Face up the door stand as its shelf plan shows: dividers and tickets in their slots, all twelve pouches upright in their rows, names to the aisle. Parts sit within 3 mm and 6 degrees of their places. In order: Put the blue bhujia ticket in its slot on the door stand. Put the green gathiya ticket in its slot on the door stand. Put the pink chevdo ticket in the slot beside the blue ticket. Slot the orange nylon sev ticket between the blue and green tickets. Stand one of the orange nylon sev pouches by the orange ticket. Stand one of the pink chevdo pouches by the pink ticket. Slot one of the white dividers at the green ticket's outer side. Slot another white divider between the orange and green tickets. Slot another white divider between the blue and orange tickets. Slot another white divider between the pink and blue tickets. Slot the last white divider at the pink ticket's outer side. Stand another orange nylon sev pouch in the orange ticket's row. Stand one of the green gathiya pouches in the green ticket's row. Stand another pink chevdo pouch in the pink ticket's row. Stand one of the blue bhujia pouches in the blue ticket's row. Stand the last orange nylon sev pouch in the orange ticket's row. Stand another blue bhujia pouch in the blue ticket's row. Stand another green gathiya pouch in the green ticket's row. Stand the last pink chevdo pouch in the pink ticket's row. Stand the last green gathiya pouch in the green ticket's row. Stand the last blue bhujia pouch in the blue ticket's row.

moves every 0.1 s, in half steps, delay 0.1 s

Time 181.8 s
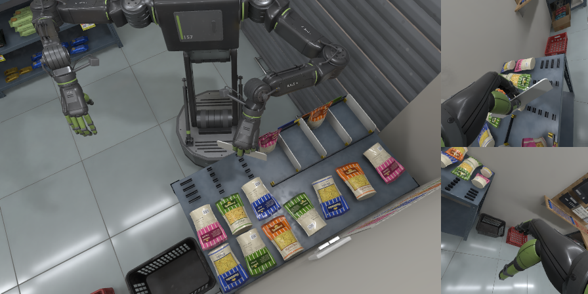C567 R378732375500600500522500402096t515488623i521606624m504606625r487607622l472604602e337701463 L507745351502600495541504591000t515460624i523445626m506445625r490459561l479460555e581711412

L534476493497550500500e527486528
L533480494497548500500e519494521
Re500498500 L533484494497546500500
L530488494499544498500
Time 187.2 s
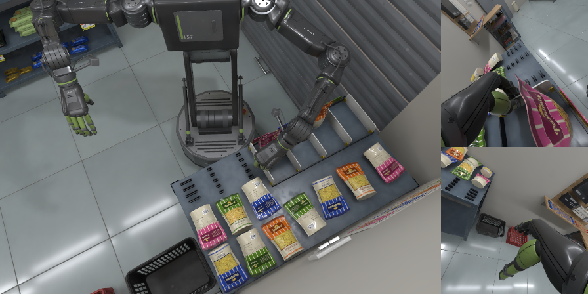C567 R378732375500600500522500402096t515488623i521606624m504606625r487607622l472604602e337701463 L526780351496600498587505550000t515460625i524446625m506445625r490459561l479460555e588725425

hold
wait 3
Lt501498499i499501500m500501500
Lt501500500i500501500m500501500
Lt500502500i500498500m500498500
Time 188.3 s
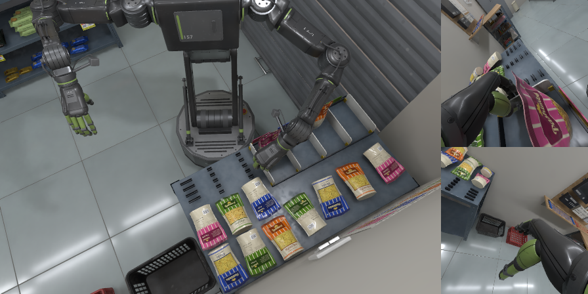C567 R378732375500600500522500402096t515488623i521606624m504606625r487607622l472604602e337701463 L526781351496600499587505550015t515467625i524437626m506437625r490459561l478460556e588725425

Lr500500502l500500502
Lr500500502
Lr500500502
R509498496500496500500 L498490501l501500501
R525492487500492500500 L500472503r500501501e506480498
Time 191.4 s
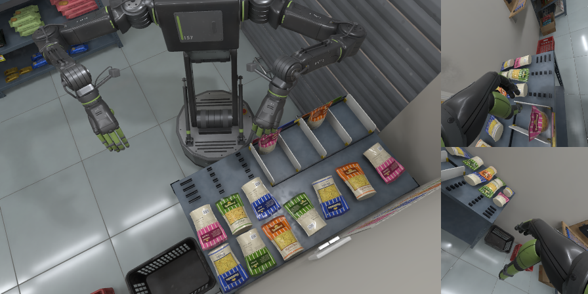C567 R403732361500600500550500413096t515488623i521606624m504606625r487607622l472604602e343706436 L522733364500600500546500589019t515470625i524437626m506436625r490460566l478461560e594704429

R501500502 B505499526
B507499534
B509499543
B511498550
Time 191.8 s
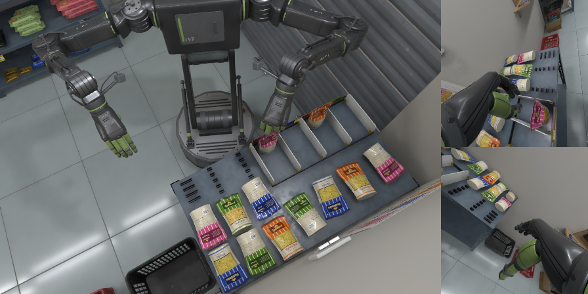C567 R411732354500600500556500417096t515488623i521606624m504606625r487607622l472604602e346706424 L530733366500600500540500592019t515470625i524437626m506436625r490460566l478461560e597704436

B512498556
L498500501 B513498563
B514498569
B515498573
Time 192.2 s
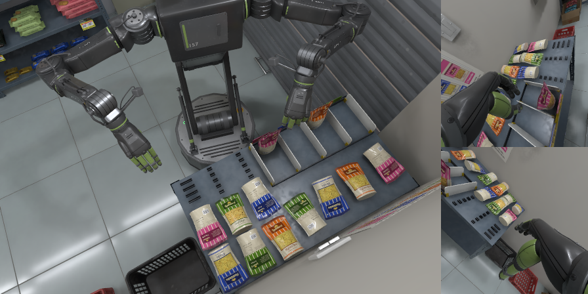C567 R433733341500600500569500428096t515488623i521606624m504606625r487607622l472604602e356706399 L547733372500600500524500597019t515470625i524437626m506436625r490460566l478461560e602704453

B516499576
B517498579
B518498582
B518498583
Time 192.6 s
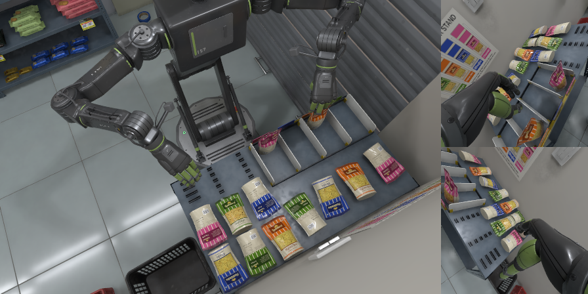C567 R464732329500600500584500445096t515488623i521606624m504606625r487607622l472604602e376706368 L569733386500600500501500600019t515470625i524437626m506436625r490460566l478461560e604704476

B517498582
B517498581
B516498578
B516498575
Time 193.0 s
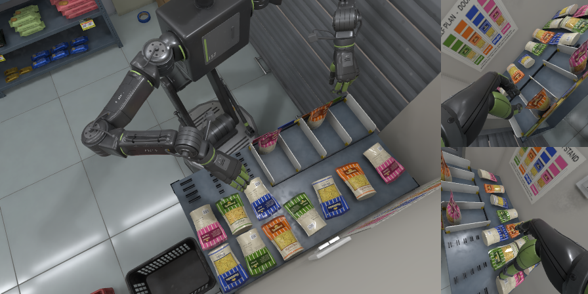C567 R501733324500600500595500468096t515488623i521606624m504606625r487607622l472604602e406706341 L588733405500600500476500597019t515470625i524437626m506436625r490460566l478461560e600704501

B515498570
B514498566
B513499561
B511499554
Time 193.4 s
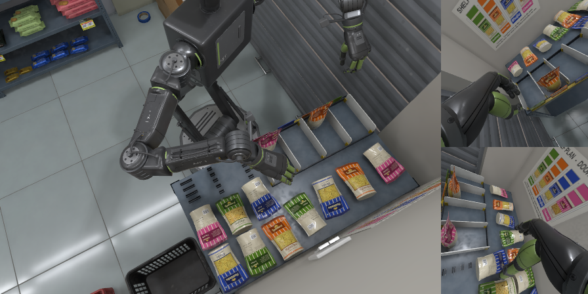C567 R533733328500600500599500489096t515488623i521606624m504606625r487607622l472604602e437706323 L601733425500600500456500590019t515470625i524437626m506436625r490460566l478461560e591704522

B509499547
B508498538
B507499530
B505499522
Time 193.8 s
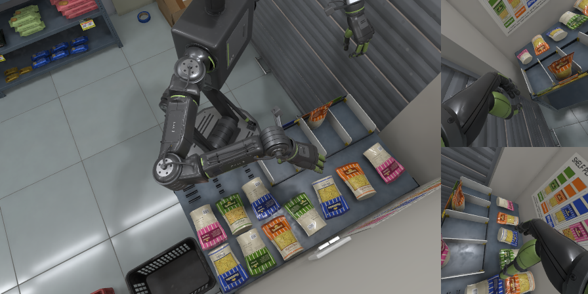C567 R554732334500600500600500503096t515488623i521606624m504606625r487607622l472604602e459706316 L607733441500600500443500582019t515470625i524437626m506436625r490460566l478461560e583704535

B502500513
hold
hold
hold
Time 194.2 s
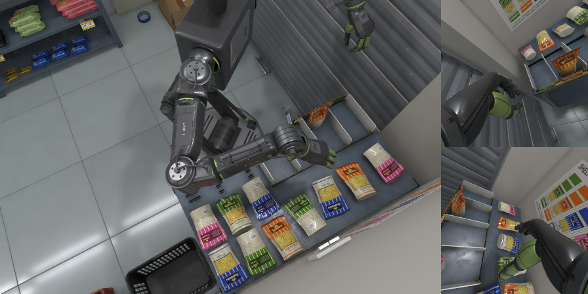C567 R560733337500600500600500508096t515488623i521606624m504606625r487607622l472604602e466706314 L608733446500600500440500580019t515470625i524437626m506436625r490460566l478461560e580704539

hold
hold
hold
hold
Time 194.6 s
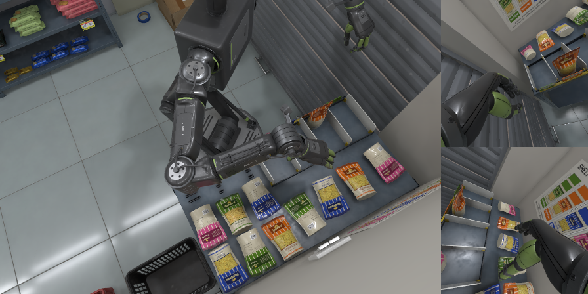C567 R560732337500600500600500508096t515488623i521606624m504606625r487607622l472604602e466706314 L608733446500600500440500580019t515470625i524437626m506436625r490460566l478461560e580704538

Lt500502500i500496501m500499500
Lt500512502i500485503m500491502r500501508l501500502
Lt500527501i499474502m500481503r499498529l502503517
Lt501533499i498466498m499467501r496471551l498485542
Lt500529496i497476496m498468498r498439545l493450544
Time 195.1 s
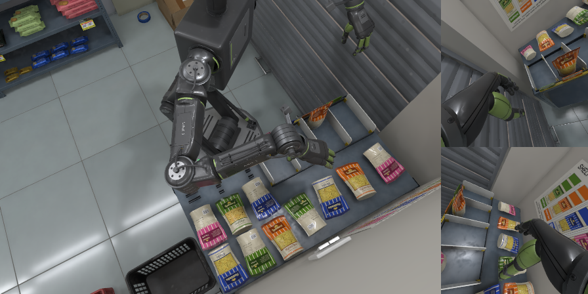C567 R560732337500600500600500508096t515488623i521606624m504606625r487607622l472604602e466706314 L608733446500600500440500580056t515489627i523415628m506422628r490461588l480464572e580704538

Li498485496r499443523l492438523
Lt500508498i499494498m499490498l494456500
Lr500486498l500484494
Lr500492498l500492496
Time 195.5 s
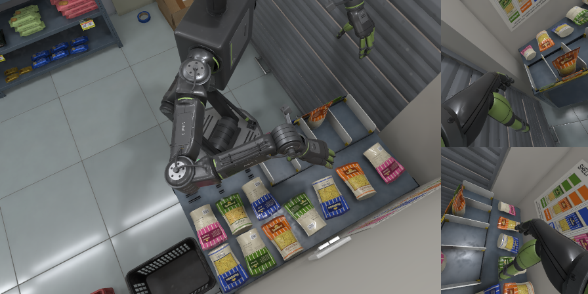C567 R560732337500600500600500508096t515488623i521606624m504606625r487607622l472604602e466706314 L608733446500600500440500580096t515512623i521394624m504394625r488399623l471402606e580704538

hold
hold
hold
Ri501500500r500495501
Rm501500500r500472499l501485506
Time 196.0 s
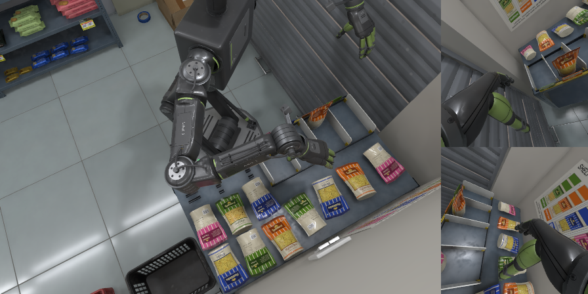C567 R560732337500600500600500508096t515488623i521606624m504606625r487607622l472604602e466706314 L608733446500600500440500580096t515513623i521394624m504394625r488393621l471396602e580704538

Ri502500500m502500500r501440477l505454502
Rr502443452l507438477
Rr505470449l506455454
Rr502495470l504484459
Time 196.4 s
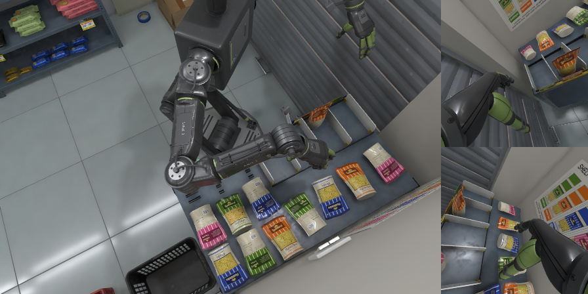C567 R560732337500600500600500508096t515488623i523605624m506606625r490541585l477544592e466706314 L608733446500600500440500580096t515513623i521394624m504394625r488393621l471396602e580704538

Rr500500490l501500482
Rr500500498l500502495
Rr500500499l500501497
Rr500500499l500500498
Rt500502501i500497501m500498500
R512506499500498500500t500505502i500494502m500497501l501500499
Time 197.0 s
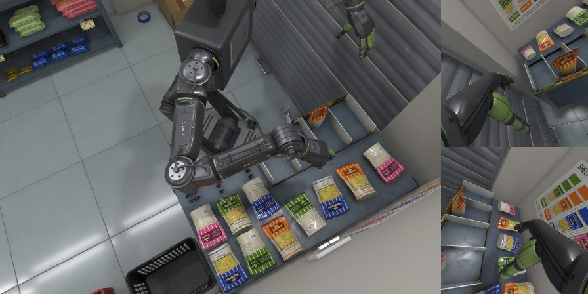C567 R560732337500600500600500508096t515488623i523606624m506606625r490540566l478539560e466706314 L608733446500600500440500580096t515513623i521394624m504394625r488393621l471396602e580704538

R529516497497496500500t500501500i500497501m500499500l501500500
R551528496494492499500t500502501m500498500
R570538492492490499500t500501500
R588548490492486499500
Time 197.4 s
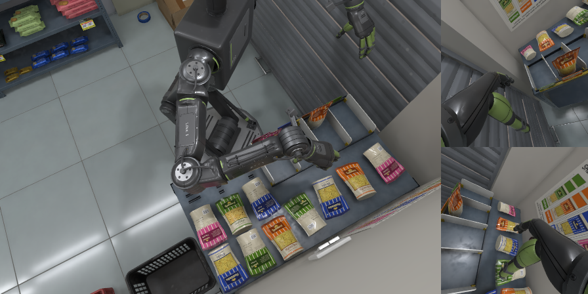C567 R566736336500600498599500511096t515490624i523601626m506604626r490540566l479539560e472708314 L608733446500600500440500580096t515513623i521394624m504394625r488393621l471396602e580704538

R601556488492484499500
R606562487491484497500
R607564489489484495500e590520528
R604564488489486495500e590520535
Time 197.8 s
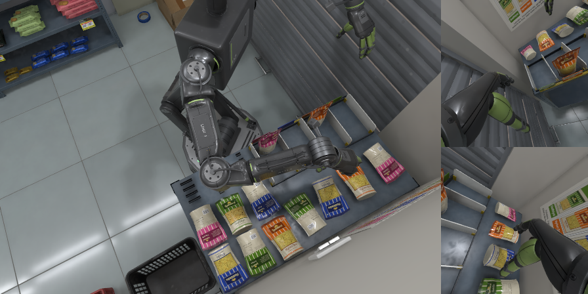C567 R587748333501600492598501522096t515491624i523602626m506603626r490540566l479539560e491714318 L608733446500600500440500580096t515513623i521394624m504394625r488393621l471396602e580704538

R603564487489486495500
R590564489492486496500
R574558490492488496500
R551550493494492495500
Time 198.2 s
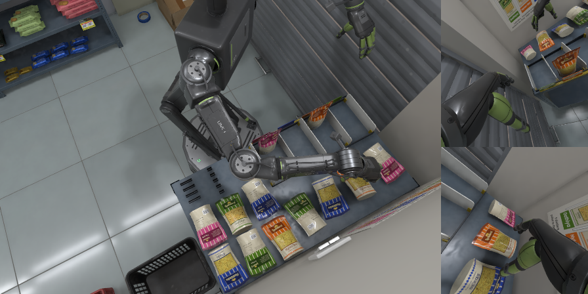C567 R609762331504599487595501533095t515492624i523602626m506603626r490540566l479539560e510719327 L608733446500600500440500580096t515513623i521394624m504394625r488393621l471396602e580704538

R529536497
R513520498498498497500
R503508498
hold
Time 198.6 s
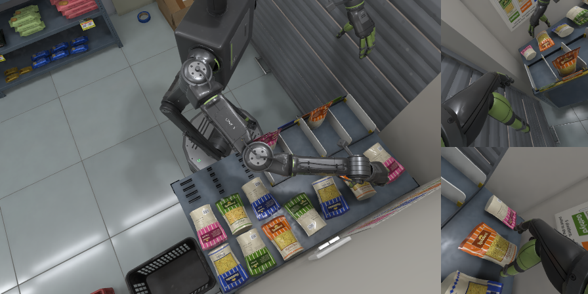C567 R618770330506599484593500537096t515492624i523602626m506603626r490540566l479539560e518722333 L608733446500600500440500580096t515513623i521394624m504394625r488393621l471396602e580704538

R497500500
hold
hold
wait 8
R500512503
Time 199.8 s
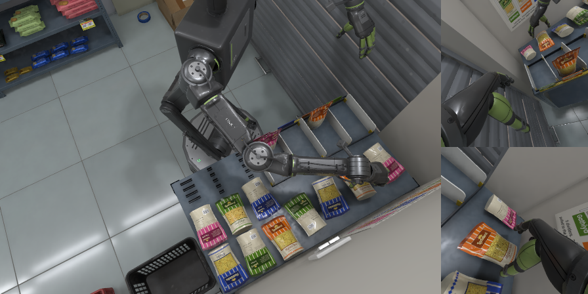C567 R618770329507598484593500537096t515492624i523602626m506603626r490540566l479539560e518722333 L608733446500600500440500580096t515513623i521394624m504394625r488393621l471396602e580704538

R502528503500502500500
R502542503
R502548503
R500552503
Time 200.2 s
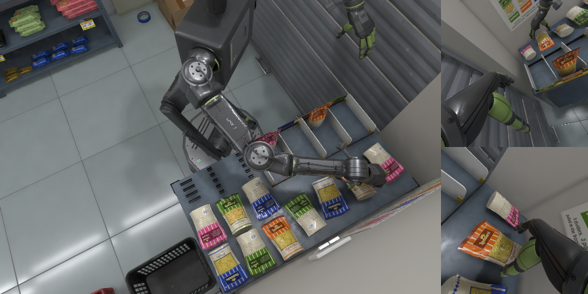C567 R618777330506599484593500536096t515492624i523602626m506603626r490540566l479539560e519725335 L608733446500600500440500580096t515513623i521394624m504394625r488393621l471396602e580704538

R498546501
R498538501
R498528501
hold
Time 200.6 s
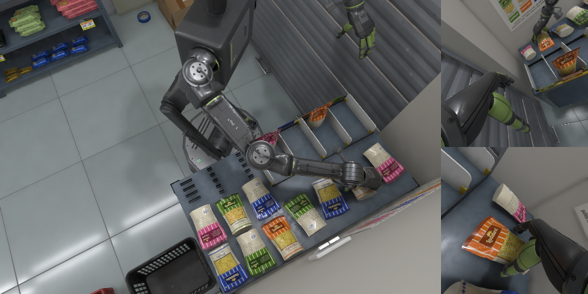C567 R619787330506599484593500536096t515492624i523602626m506603626r490540566l479539560e520729337 L608733446500600500440500580096t515513623i521394624m504394625r488393621l471396602e580704538

R497504500
hold
hold
hold
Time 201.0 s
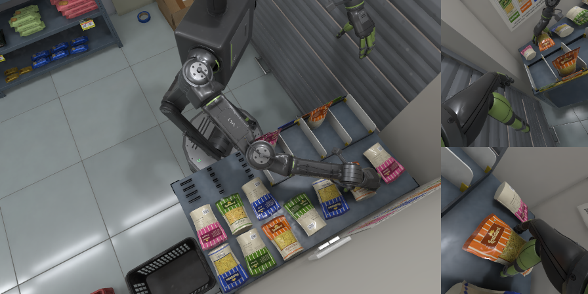C567 R619788330506598484593500536096t515492624i523602626m506603626r490540566l479539560e520730338 L608733446500600500440500580096t515513623i521394624m504394625r488393621l471396602e580704538

hold
hold
hold
hold
hold
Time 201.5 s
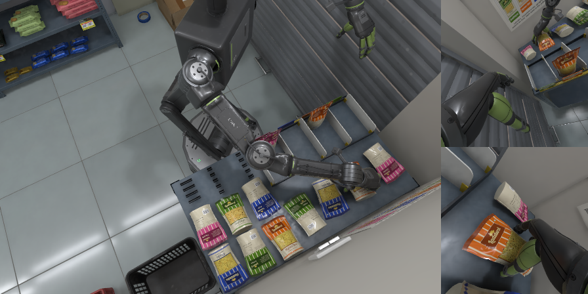C567 R619788330506598484593500536096t515492624i523602626m506603626r490540566l479539560e520730338 L608733446500600500440500580096t515513623i521394624m504394625r488393621l471396602e580704538

hold
Rt500513501i500490500m500490500 Lt500484502i500515502m500511500r500512500l501508504
Rt500514501i500489500m500489500 Lt500483502i500516502m500512500r500513500l501509504
Rt500512500i501491499m500489500 Lt500486500i500513500m500512500r500512500l501508504
Rt500499500i501502500m500499500 Lt500490499i500509499m500512500r500513500l500507503
Rt500503500i500498500m500497500r500500498l500500498 Lt500489500i500510500m500512500r500513500l500512503
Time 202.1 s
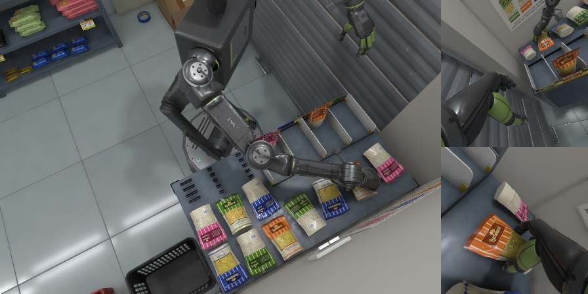C567 R619788330506598484593500536072t515504625i523591625m506592626r490540566l479539560e520730338 L608733446500600500440500580073t515496625i521410626m504406625r488406621l472405607e580704538

Rt500505500i500497500m500497500r500500497l500500497 Lt500493500i500511500m500512500r500512500
Rr500500497 Lt500495500i500505500m500505500r500505500
Ri500498500r500500497l500500498 Lt500497500i500504500m500505500r500504500l500503499
Rt500503500i500498500m500498500r500501498l500501498 Lt500497500m500504500l500503500
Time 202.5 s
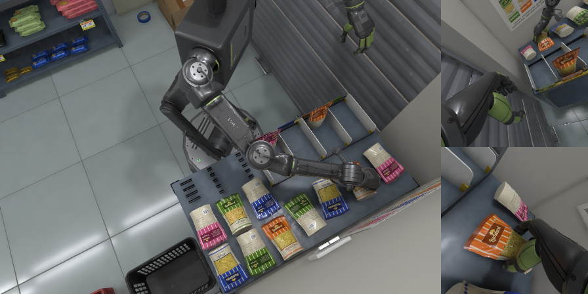C567 R619788330506598484593500536068t515507625i524590625m506589626r490540563l479539557e520730338 L608733446500600500440500580051t515486624i521422625m504419625r488420621l472417610e580704538

Ri500497500 Li500503500m500502500l500503500
Rt500503500m500497500r500501499 Li501500500m500501500
Rt500503500 Li500499500
R498490501t500503500i500498500 L498494494500498500500i500499500
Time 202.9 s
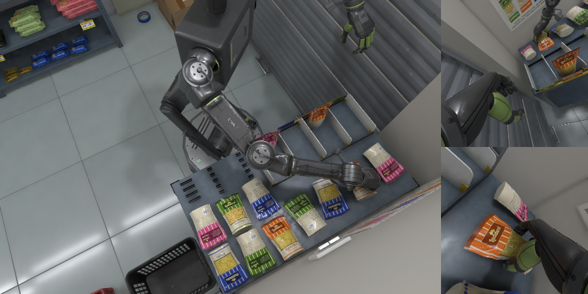C567 R619788330506598484593500536064t515508625i524587625m506587626r490541561l479540555e520730338 L608733446500600500440500580046t515484624i521424625m504423625r488422621l472420609e580704538

R498472501t500504500i500497500m501498499 L499484481501490502500
R498454501t500503500i500498500e498474487 L502476467503484505500
R497442500500502500500t500502500e496468483 L502476454506478505500
R498430504504506502500t500501500m500499500r500500501l500500501e495466486 L501478446506472505500
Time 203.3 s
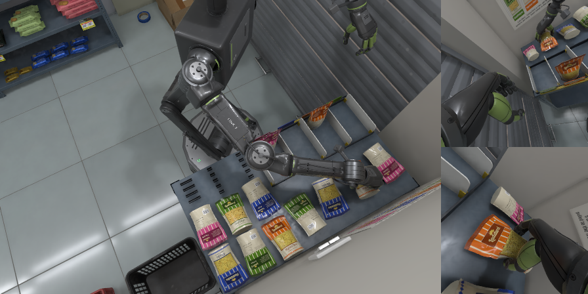C567 R619781330506598484593500536061t515510625i524586625m507585625r490541561l479540555e520728336 L608729441497600501433497574046t515484624i521423625m504423625r488422621l472420609e583702533

R494412512512512504500e496460483 L501480438506470508500
R490404521521522505500r500499502l500499502 L503480434504468509500
R486410532530534508500t499500500 L501480428505464511500
R480426538537542508500r499500502 L502482426505462511500
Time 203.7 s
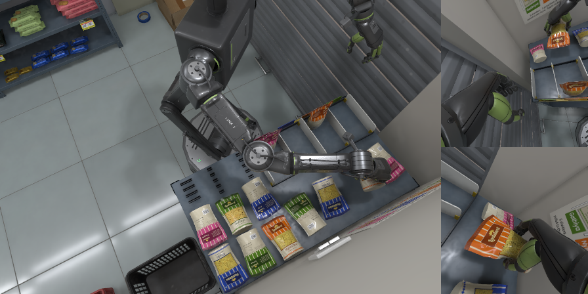C567 R617762334502600495597499523061t515510625i524586625m507585625r491541563l478539557e518719332 L609725427489599504418489556046t515484624i521423625m504423625r488422621l472420609e590697516

R479448539539546504500 L505484426504462509500
R478464542542546500500t500501500r500500501l501500501 L505484426502462510500
R478476542542546497500 L502486426501462512500
R477482540541544496500 L503488427501464512500e488476406
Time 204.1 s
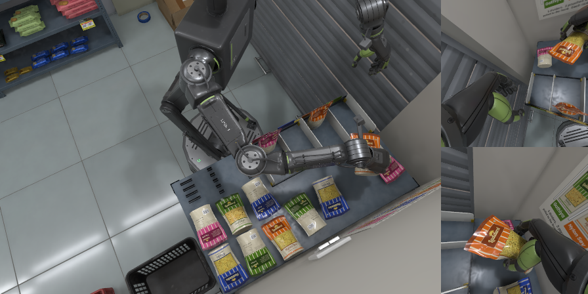C567 R613752344503597524599499490061t515509625i524586625m507585625r490541564l479539558e513717328 L610721410479598503407479530046t515484624i521423625m504423625r488422621l472420609e593692493

R476488543540544491500 L502490430501464512500e482476408
R476494543538544488500 L502492430500464510500
R477498540534542486500r500500501 L501494431498464511500
R479500539531538485500 L500496437497468509500
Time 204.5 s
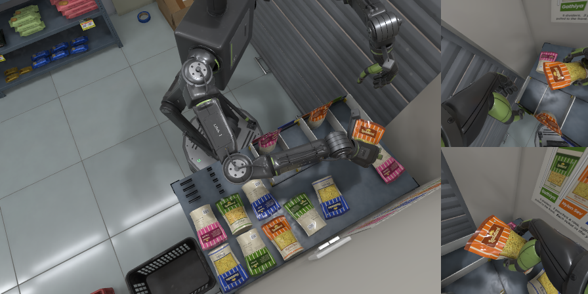C567 R609749353522586546591500458061t515509625i524586625m506585625r490540564l479539558e503721324 L610719394470595496405470504046t515484624i521423625m504423625r488422621l472420609e589687473

R479502539530536484500 L498498448497472507500
R479502539528536481500 L499502460497478507500
R479504539525536480500e472540505 L497504468496482505500e475486457
R480506541524538478500 L496506473497486502500e478484469
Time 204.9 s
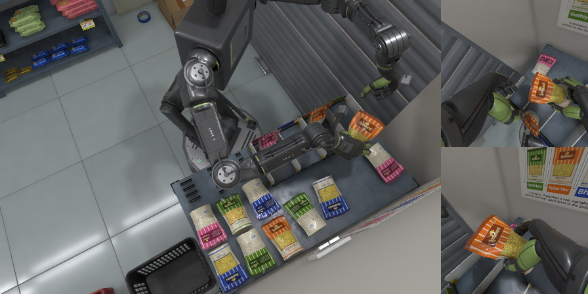C567 R605749361546570554576500435061t515509625i524586625m506585625r490540565l479539558e495729322 L610720382465593489408464486046t515484624i521423625m504423625r488422621l472420609e583686457

R479506544524538476500 L496506481498488501500e481490477
R481506543521536473500 L496508488e489496484
R482504537517532476500
R486500532512526479500
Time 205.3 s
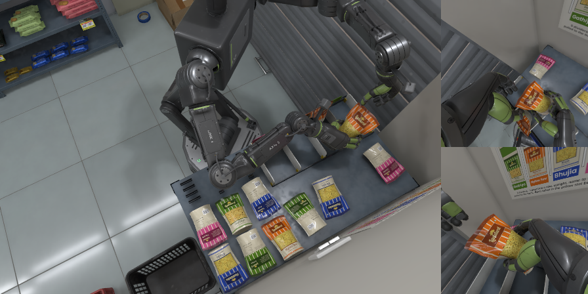C567 R602750369571551548555501417061t515509625i524586625m506585625r490540565l479539558e491742327 L610721378465593486410463480046t515484624i521423625m504423625r488422621l472420609e579683452

R492494523509520484500t501500500
R494492516506512491500
R496496508502506496500
Rt500501500 L498500501500498500500
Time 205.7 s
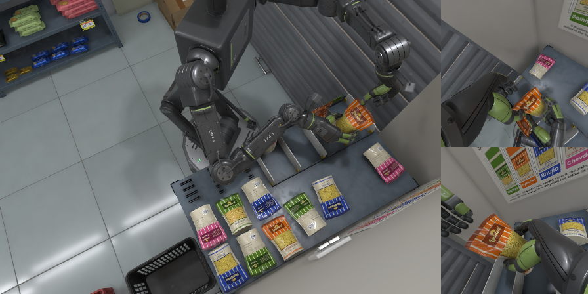C567 R601749373582541541544501410062t515509625i524586625m506585625r490540565l479539558e491751334 L610721378465593486409463480046t515484624i521423625m504423625r488422621l472420609e579683452

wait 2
L498498504
hold
R500500503
hold
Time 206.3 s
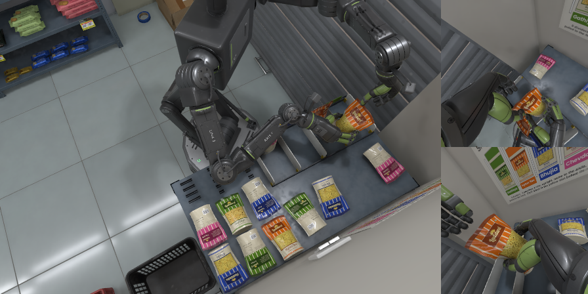C567 R601749373582541540544501410062t515509625i524586625m506585625r490540565l479539558e491752334 L610721378465593485410463479046t515484624i521423625m504423625r488422621l472420609e579683452

hold
hold
L503510498503498500500t500508500i500492500m500492500r500492500l500492500
L507522495506496501500
L500530493504496502500
